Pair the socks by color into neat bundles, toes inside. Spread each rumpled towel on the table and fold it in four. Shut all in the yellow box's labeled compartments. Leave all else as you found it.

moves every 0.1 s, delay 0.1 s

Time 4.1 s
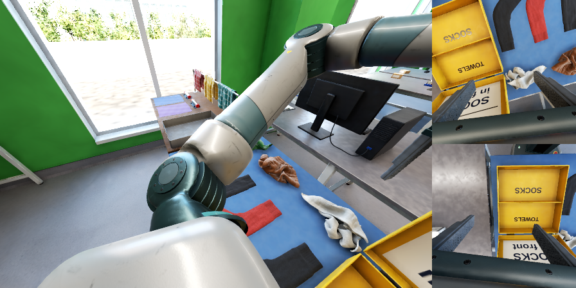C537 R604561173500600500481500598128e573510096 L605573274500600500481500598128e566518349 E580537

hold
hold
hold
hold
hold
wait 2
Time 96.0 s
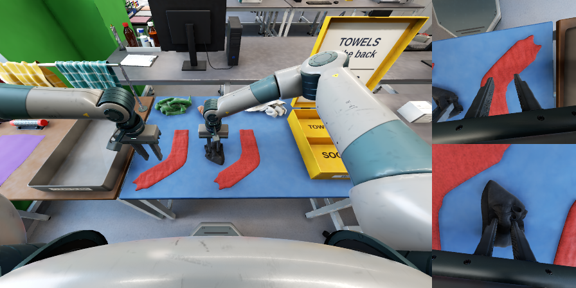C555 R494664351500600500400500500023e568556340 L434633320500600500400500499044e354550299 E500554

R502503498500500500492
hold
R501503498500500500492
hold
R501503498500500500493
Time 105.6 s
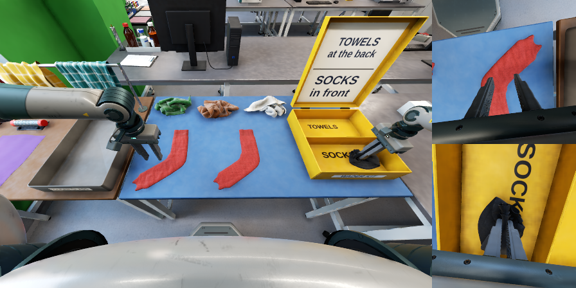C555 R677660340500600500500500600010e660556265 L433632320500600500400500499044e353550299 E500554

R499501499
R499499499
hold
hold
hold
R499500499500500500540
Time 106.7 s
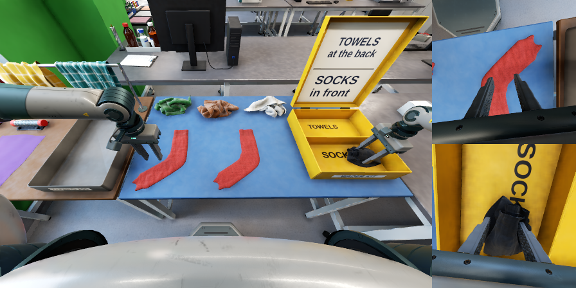C555 R677660340500600500500500600060e660556265 L433632320500600500400500499044e353550298 E500554

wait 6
R498499499
hold
hold
R498498499
hold
hold
hold
R499491499
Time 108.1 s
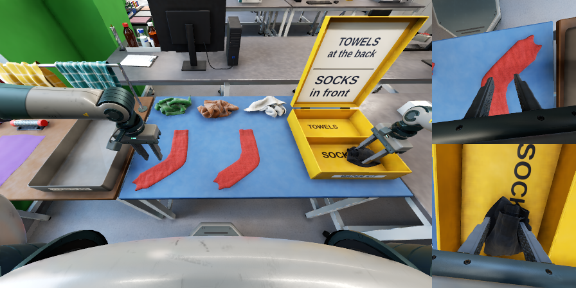C555 R677660340500600500500500600060e660556265 L433632320500600500400500499044e353550298 E500554

R498482499
R498470499501499500500
R497462499501498499500
R497457499
R497456499500498499500
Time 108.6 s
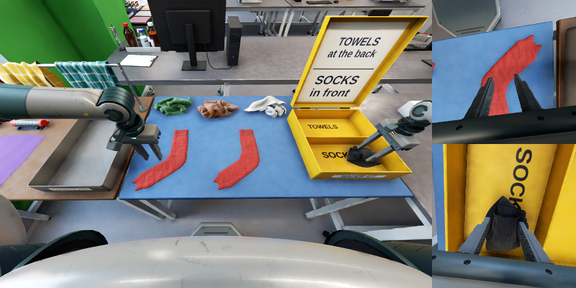C555 R676651340500600501498499600060e661554260 L433632320500600500400500499044e353550298 E500554

R498460499
R498467499
R498479499
R499489499
hold
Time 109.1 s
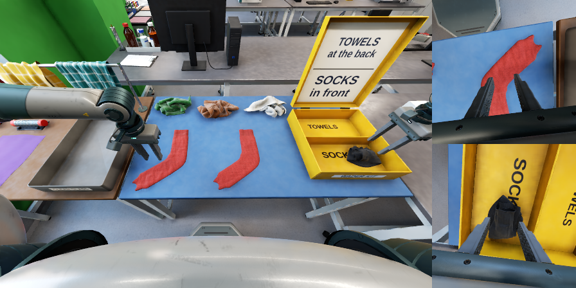C555 R676637340500600501497500600060e662552257 L433632320500600500400500499044e353550299 E500554

hold
hold
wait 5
R489496501500497500492 L498500499500501499500
R478493504501495500500 L498500499500503499500
R469490506501493500491 L497500498
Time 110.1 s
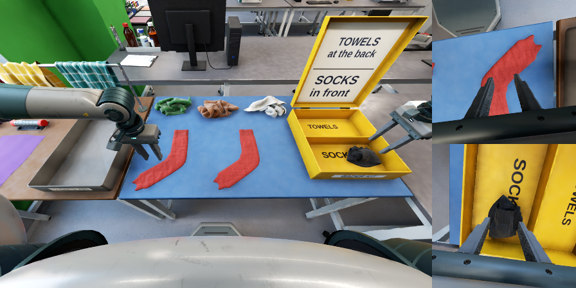C555 R674636341500600500495500600052e661552257 L433632320500600500400500500044e352550298 E500554

R466489507501493500500 L497500498500503500500
R466489507501493500500 L497500498500503500500
R466490507501492500500e497492508 L497500498500504500500
R465490507501492500500e498493509 L497500498501504500500
R463489508501492500500 L496500498501504500500
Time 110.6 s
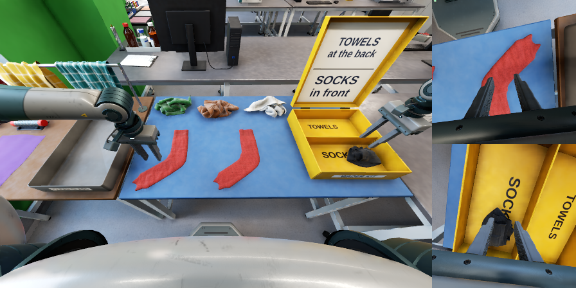C555 R661633344501600502485498599044e661550259 L432633320500600500400500505044e352550297 E500554

R462489508501492500500 L496500498500504500500
R460490508500491500500 L496501498500504500500
R459490508500491500500 L497501498500504500500
R457490509501491500500 L497501497500504500500
R456490509501491500500 L496501497500504500500
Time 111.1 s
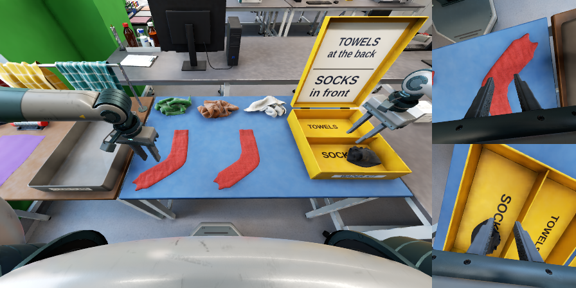C555 R645629348501600503473498596044e660548263 L431633320500600500401500511044e351551296 E500554

R454490509501490500500 L496501497500504500500
R452491509501489500500e492489522 L496501497500505500500
R451491510501489500500 L496501497500505500500
R449492511502489500500 L495502497500505499500
R447493510501489500500 L495502497500505499500
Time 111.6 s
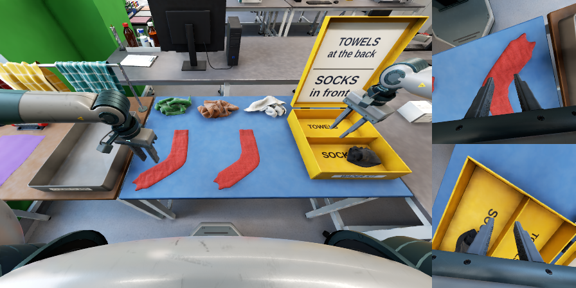C555 R626625352501600504459496591044e657545272 L430634319500600500402500517044e350551294 E500554

R445494510501488501500 L495502497500505500500
R443495511501487501500 L495502497500506500500
R442496511502488500500e481490536 L495502497500506500500
R440498511502488500500e478488538 L495502497500507500500
R438498511502488499500 L494502496501507500500
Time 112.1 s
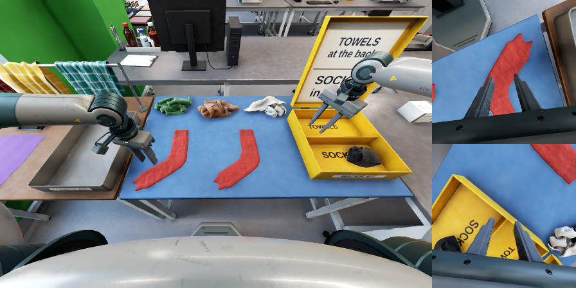C555 R602624357500600506444495582044e650541285 L428635318500600500403501525044e348552292 E500554

R436500511502488499500 L494503496501508500500
R434501511502488499500 L493503496500508500500
R432502511502489499500 L494503496500508500500
R431502512502489499500e457494549 L494503496500508500500
R430503512502489499500e454494548 L494503496500508500500
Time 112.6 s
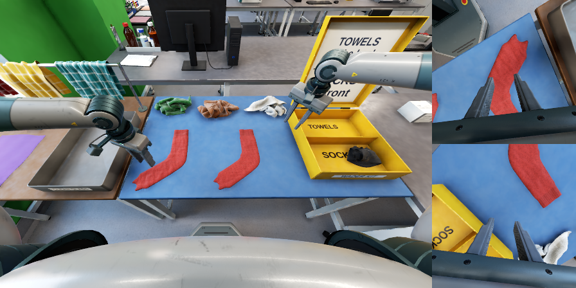C555 R575624362501600509430494572044e637538304 L426636317500600500407500536044e347552289 E500554

R429504512502488499500e452495546 L493503495500508500500
R433504511502488499500e450497543 L493503495500508500500
R451503507e464500530 L495502496
hold
hold
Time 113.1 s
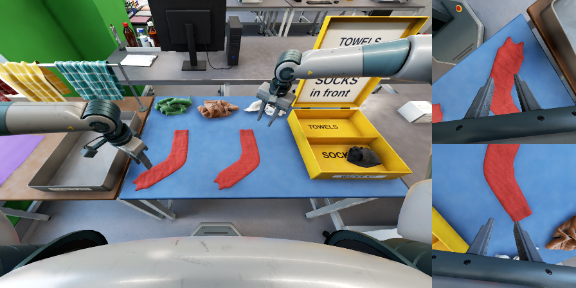C555 R549626366502599511420495560044e620536319 L423638315501600500411501546044e345553286 E500554

hold
hold
hold
hold
hold
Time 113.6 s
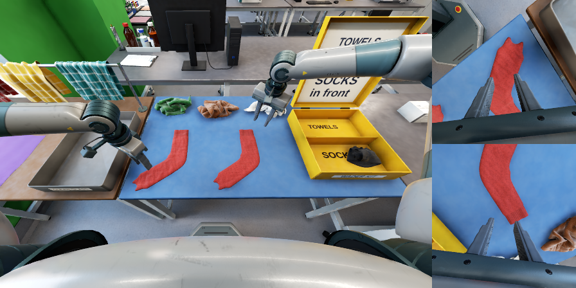C555 R548626366501599512420494560044e620536319 L423638315500600500411500546044e345553286 E500554

R501500499 L500499500
R502500499
hold
L500500499
hold
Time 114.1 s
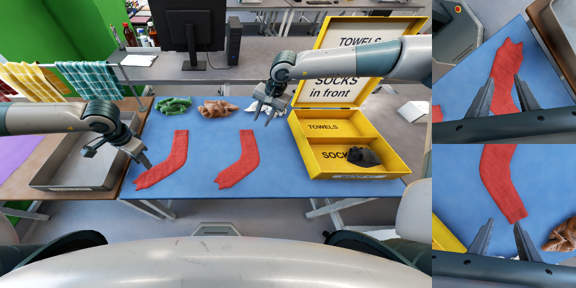C555 R549626366501599512420494560044e620536319 L423638315500600500411500546044e345553286 E500554

hold
hold
R477501503501496499500 L498500498500503500500
R454504508501492499500 L496502497500506500500
R434507511502489498500 L494504496500508500500
R430509511502488498500e439504534 L492506495500508500500
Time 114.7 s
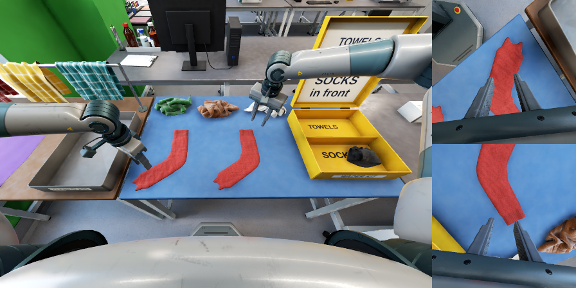C555 R540627368501599512417494556044e610537325 L422639315500600500413500549044e344554285 E500554

R430509510502488498500e437505531 L492506495500508500500
R433509510502488499500e440506526 L494505494500508500500
R436509509502489499500e440510523 L495505495500508500500
R438510509502489499500e441510519 L495506495500508500500
R440511509502490499500 L495506496500507500500
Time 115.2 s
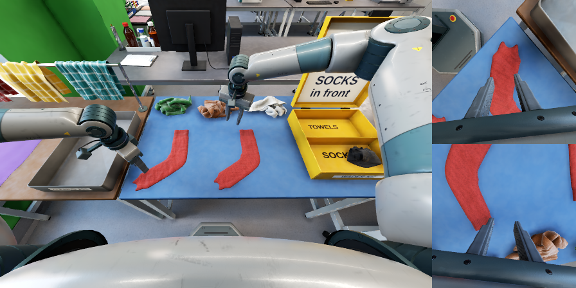C555 R512632372502599515409496541044e585540336 L419641313500600500419501559044e343555281 E500554

R442511509502490499500 L495506496500507500500
R445511508502490500500 L495506496500507500500
R448511508502490500500 L495507496501507500500
R451511507502490500500 L496507496501507500500
R454512506502491499500 L496507496500506500500
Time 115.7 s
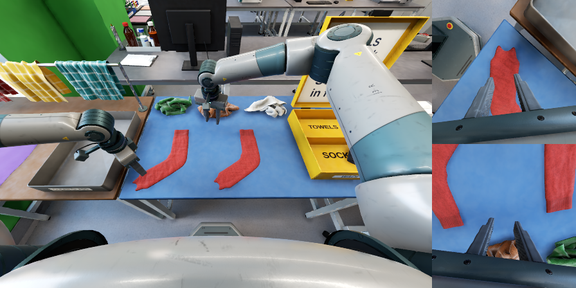C555 R488636376501599517404497527044e563545340 L417644312501600500426501567044e341556278 E500554

R456511506502491499500 L496507496500506500500
R459511506502492499500 L496508496500506500500
R461511506502492500500 L497508496500506500500
R464511505502492500500 L498507497500505500500
R466511504502492500500 L498507497500505500500
